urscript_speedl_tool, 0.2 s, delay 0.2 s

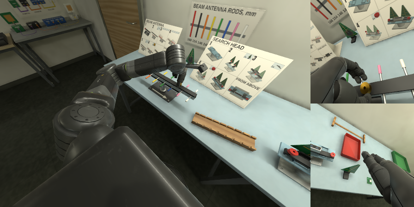R 544 219 -208, -1 99 -10, 93 5 38, 30, tips 56 104 75, 27 143 97, 4 153 102, -18 144 97, -40 123 85. L 126 391 449, 0 100 0, -42 0 -91, 29, tips 15 -27 123, 23 -71 125, 6 -72 125, -10 -40 65, -22 -39 59. Base. Head 45 50. Camera 541, -2 79 62, 100 3 0

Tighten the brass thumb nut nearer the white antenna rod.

speedl(in_tool([0.001, -0.003, -0.001, 0.00, 0.00, 0.00]), a=5) # right
rq_move(177) # right
set_thumb([0.000, 0.000, 0.000]) # right
set_index([0.000, 0.000, 0.000]) # right
set_middle([0.000, 0.000, 0.000]) # right
set_ring([0.000, 0.000, 0.000]) # right
set_little([0.000, 0.000, 0.000]) # right
speedl(in_tool([-0.002, 0.003, 0.002, 0.00, 0.00, 0.09]), a=5) # left
rq_move(148) # left
set_thumb([0.000, 0.000, 0.000]) # left
set_index([0.000, 0.000, 0.000]) # left
set_middle([0.000, 0.000, 0.000]) # left
set_ring([0.000, 0.000, 0.000]) # left
set_little([0.000, 0.000, 0.000]) # left
set_base([0.000, 0.000, 0.00])
set_head([0.00, 0.00])
